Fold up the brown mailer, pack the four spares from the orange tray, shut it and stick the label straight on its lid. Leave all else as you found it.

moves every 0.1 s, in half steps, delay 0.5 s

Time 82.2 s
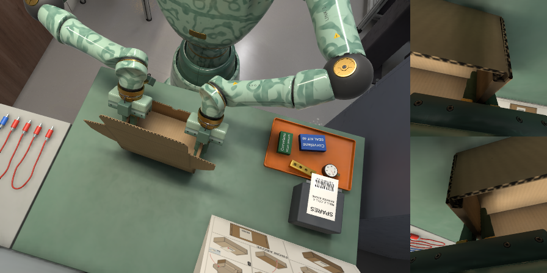C570 R454697323483586452594500466009e405645391 L509701305484586451594499467009e577614322

hold
hold
R500512500502502499540 L499504503503502501540
R500504500502502499540 L499496503503502501540
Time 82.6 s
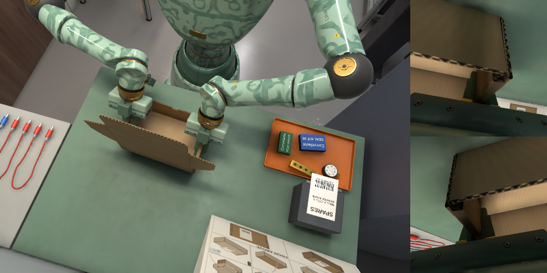C570 R454698323483586452594500467009e405646392 L509701305484586451594499467009e577614322

R501496497502502499538 L498490501501502502538
R502482503 L500482504
R508454524 L506468517
R513426539500498500500 L511450529
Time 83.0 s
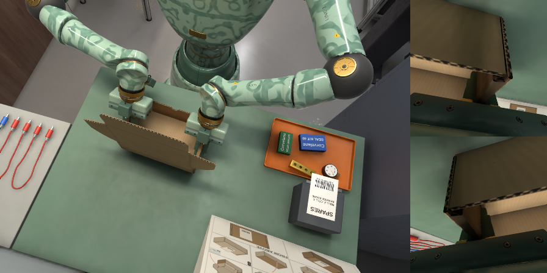C570 R454700323482586453594501466033e405646392 L509702305484586452594499467033e577614322

R508420542501492502500 L522430536e525448506
R496430535505484504500 L536422531
R488446526509476506500 L561436514505496497500
R483460518511468507500 L581458494511494495500
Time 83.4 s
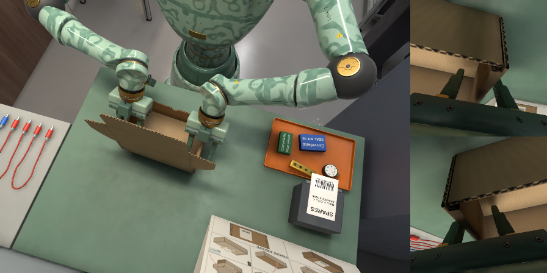C570 R455695325482587453594500465049e404645391 L509698306483586452594500466056e579611322

R478468514511464507500 L594478481517492497500
R474470512511464507500 L598492479518490495540e601510545
R471472511513466509500 L601500484518488495540e596520551
R469472510513466509500 L604504493520488494540
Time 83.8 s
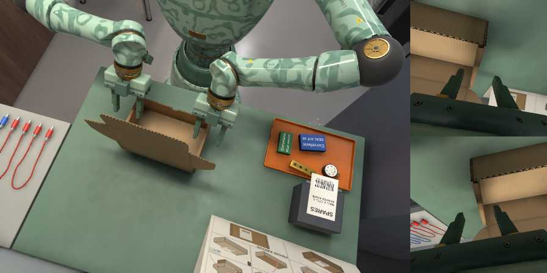C570 R455680332485587454597504476056e399637392 L517682312483586453594500467056e589601324

R469474510511466507500 L603506506521488496519e579520559
R468474509510464508500 L603508513520488494500e578528564
R468474506511464510500 L602510516520488494500
R471470502511466510500 L603508518520488494500
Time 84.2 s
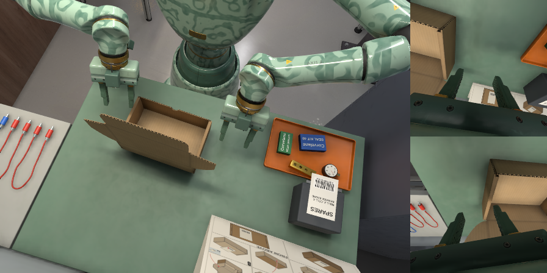C570 R449673335492591458599510503056e393631397 L538680308488592463596502473090e611601334

R469472500511466507500 L604510519520488494500
R472472496511464507500 L602510519520488494500
R470472490513464509500 L602510519520488494500
R474472485511466510500 L603508520518488495500
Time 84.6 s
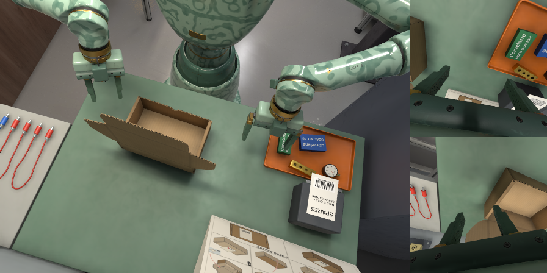C570 R443668336496593464594515530056e389626402 L559681310493597477598502482109e628606348

R477470482510466508500 L604508519516490495500
R480472480510466508500 L596508517514494496500
R480474475510466508500 L561506511
R481474474513464509500
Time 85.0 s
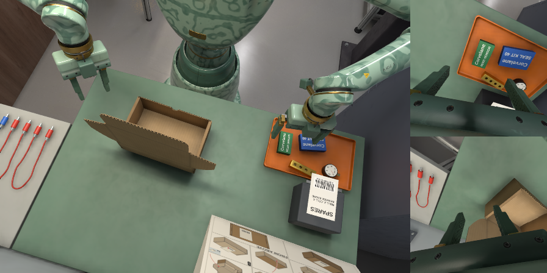C570 R436662336499596472582517555056e387622403 L581683315497600491600502490109e638611363

R481474474513466509500 L503500501501498497500
R481474474510466508500
R481474474510466508500
R482474476508468509500
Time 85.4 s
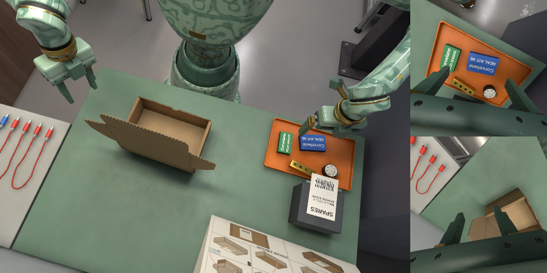C570 R432656331499598479564516575056e389618399 L600684319499600500600501495109e643614375

R489484486506480506500
R497494495501492502500 L500500500
hold
hold
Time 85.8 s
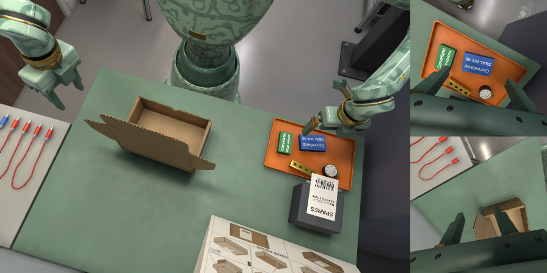C570 R428650325498599488541512590056e393614393 L600684319500600501600500496109e643614374

hold
hold
L501498502
L500496504
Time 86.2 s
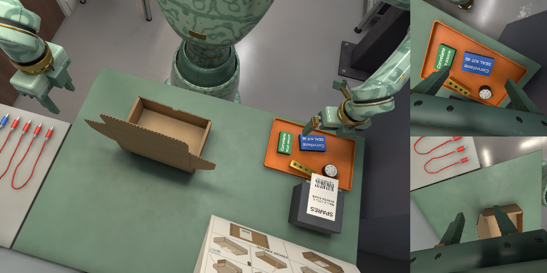C570 R426648323497599490532511594056e394613390 L600684319500600501600500496109e643614374

hold
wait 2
L500534500500500500486
L500568500
L500580500
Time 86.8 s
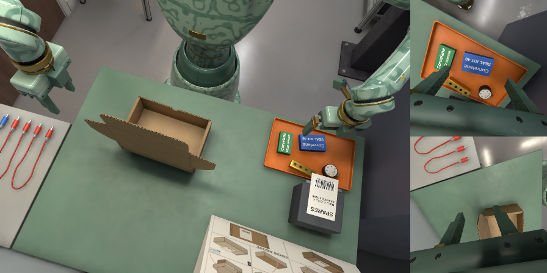C570 R426648323497599490532511594056e394613391 L600684319500600501600500496109e643614375

L498576501
L498556501
L498536501
L500516500
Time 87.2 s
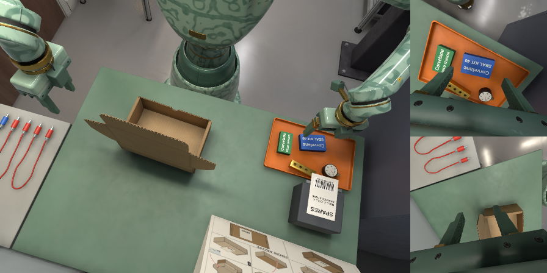C570 R426648323497599490532511594056e394613391 L600691319500600501600500496095e642614373

L500504500
hold
L499500503500500500460
L501500502500500500460
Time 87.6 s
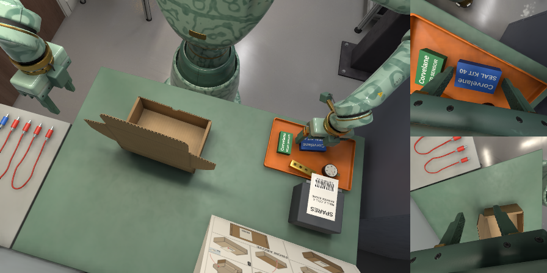C570 R426648323496599490532511594056e394613391 L600704319500600501600500496095e640614367

L500500500500500500460
L500498500500500500490
L500494500500500500490
L501466502498500501490
L499440503
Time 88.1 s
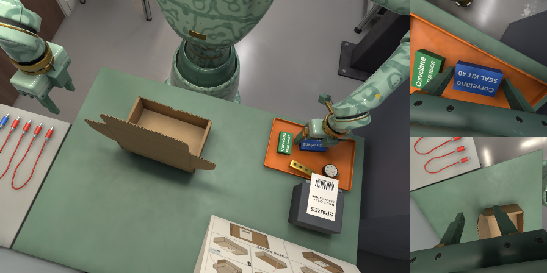C570 R426648323497599490532511594056e394613391 L600704319500600501600500496079e640614367

R499498503 L501452502500500500500
L501482502
hold
hold
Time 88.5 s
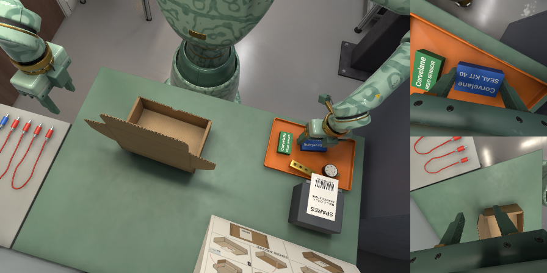C570 R426648323497599490532511594056e394613391 L600703319500600501600500496079e641614369

L500498500
hold
hold
hold
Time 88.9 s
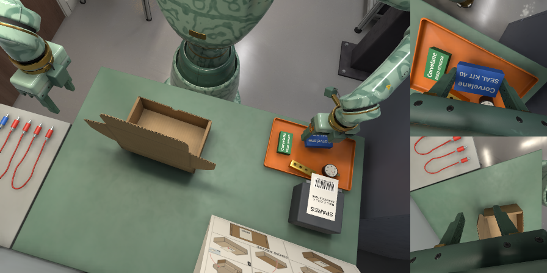C570 R426648323497599490532511594056e394613391 L600696319500600500600500496079e642614371

L478458499
L453422497
L430420497
L414442495
L401466494502504499500
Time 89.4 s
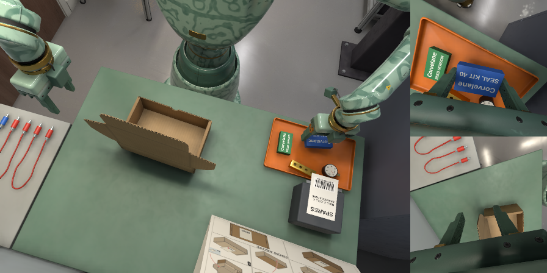C570 R426648323497599490532511594056e394613391 L600696319500600500600500496079e642614371

L394486493500510500500
L391496493501512502500
L390498491501512502500
L390498491499512503500
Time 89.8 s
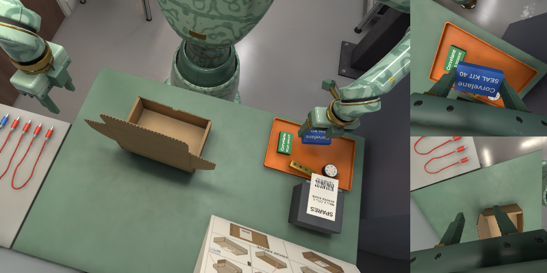C570 R426648324496599490532511594056e394613391 L588682318500600500600500496079e639611365

L389498492498512501500
L391498495498510501500
L391498500501510502500
L394498508501512502500e407488450
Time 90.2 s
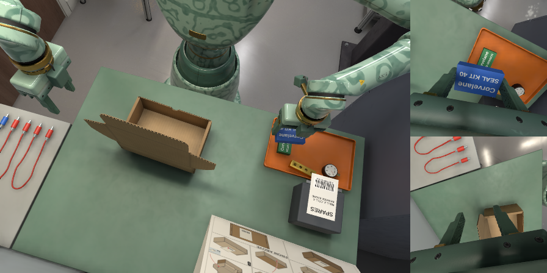C570 R426648323496599490532511594056e394613391 L566679316501600501599499490079e626607346

L393498518498512501500
L394498527498512501500
L396498534499512503500
L396498537499512503500
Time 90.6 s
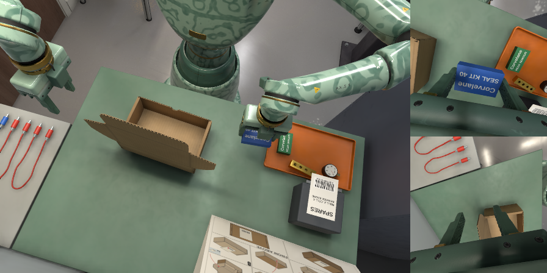C570 R426648323496599490532511594056e394613391 L542679314501600500598499482079e607606331

L397498539499510503500
L399498538500506500500
L399500538500504500500
L398504536
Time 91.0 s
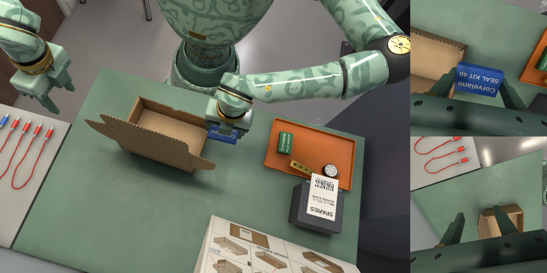C570 R426648323496599490532511594056e394613391 L519679318501600500596499473079e586604323

L404516535
L423546527
L449576516
L475588506
